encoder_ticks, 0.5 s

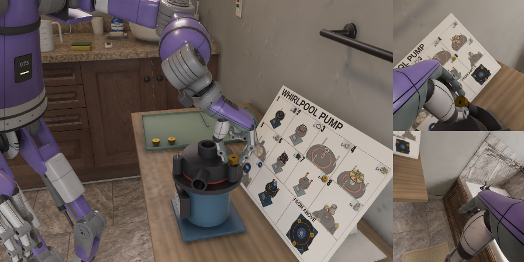R joints 16 27 25 130 36 -94 1, 391 -344 222, 0 0 -100, 100 0 0, 96, tips 15 -12 123, 21 106 124, 4 106 125, -13 107 122. L joints 97 15 -90 76 40 -84 94, 610 43 206, 0 0 -100, -89 -46 0, 18, tips 17 -29 124, 24 -63 125, 6 -62 124, -10 -40 64. Torso joints 469. Base. Camera 828 -571 596, -40 80 -45, 89 45 1
2235,2359,2329,3531,2461,975,2059,96,15,-12,123,21,106,124,4,106,125,-13,107,122,3156,2220,1019,2917,2508,1089,3117,18,17,-29,124,24,-63,125,6,-62,124,-10,-40,64,469,0,0,2048

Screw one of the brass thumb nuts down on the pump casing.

2236,2360,2329,3532,2461,974,2059,96,15,-12,123,21,106,124,4,106,125,-13,107,122,3189,2371,975,2971,2734,1513,2466,2,17,-51,117,22,-51,122,6,-52,121,-10,-40,59,469,0,0,2048
